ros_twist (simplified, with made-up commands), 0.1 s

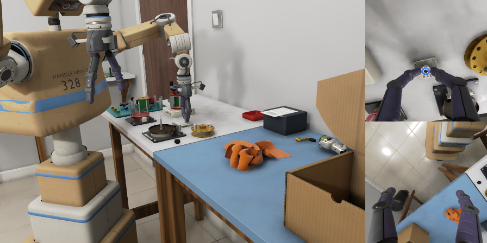R 335 -234 1083, 0 0 -100, 0 100 0, 126, tips 0 -74 146, 0 74 147. L 357 325 853, 0 0 -100, 56 -83 0, 16, tips 0 16 146, 0 -17 146. Base. Camera 769 -939 1236, -31 91 -29, 95 31 -5

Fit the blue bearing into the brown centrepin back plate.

right_twist: {linear: {x: 0.000, y: 0.000, z: 0.000}, angular: {x: 0.00, y: 0.00, z: 0.00}}
right_gripper: {position: 0.126}
right_thumb: {thumb_x: 0.000, thumb_y: 0.000, thumb_z: 0.000}
right_index: {index_x: 0.000, index_y: 0.000, index_z: 0.000}
left_twist: {linear: {x: -0.001, y: 0.006, z: 0.121}, angular: {x: 0.00, y: 0.00, z: 0.00}}
left_gripper: {position: 0.001}
left_thumb: {thumb_x: 0.000, thumb_y: -0.010, thumb_z: 0.001}
left_index: {index_x: 0.000, index_y: 0.000, index_z: 0.000}
cmd_vel: {linear: {x: 0.000, y: 0.000}, angular: {z: 0.00}}
